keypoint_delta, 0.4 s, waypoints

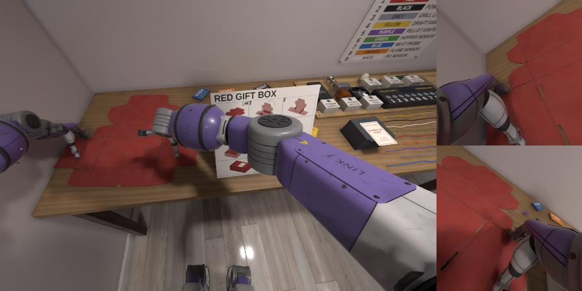R -159 534 388, 1 99 -13, -2 13 99, 96, tips 15 -12 123, 21 106 124, 4 107 125, -13 107 122. L -557 535 385, 3 99 -13, 24 -13 -96, 96, tips 15 12 123, 21 -106 124, 4 -107 125, -13 -107 122. Base. Head 1 54. Camera 557, 0 81 58, 100 0 0

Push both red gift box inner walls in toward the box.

R509501461504498498496500497t500500500i500500500m500500500r500500500 L507499445508500500498501497m500501500 B500500500
